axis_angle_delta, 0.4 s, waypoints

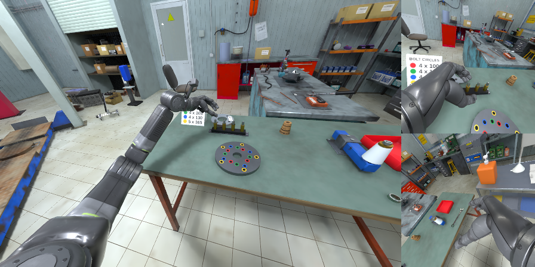R 298 -457 381, 73 41 -54, 39 -91 -15, 96, tips 15 -12 123, 21 106 124, 4 106 125, -13 107 122, -28 104 102. L 674 273 181, 37 -66 -65, -91 -38 -13, 42, tips 15 -18 124, 24 -75 126, 7 -75 125, -10 -40 66, -21 -39 59. Base. Head 29 29. Camera 140 43 465, 70 42 -58, 47 -88 -6

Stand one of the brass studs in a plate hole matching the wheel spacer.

right position: 0.1 0.0 0.0; rotation: 0.79 -0.61 0.06 0.1
left position: 6.8 6.8 -10.8; rotation: -0.23 0.64 0.74 11.5; thumb: 0.0 0.0 0.0; index: 0.0 -0.1 0.0; middle: 0.0 0.0 0.0; ring: 0.0 0.0 0.0; little: 0.0 0.0 0.0
base: 0.0 0.0 0.0
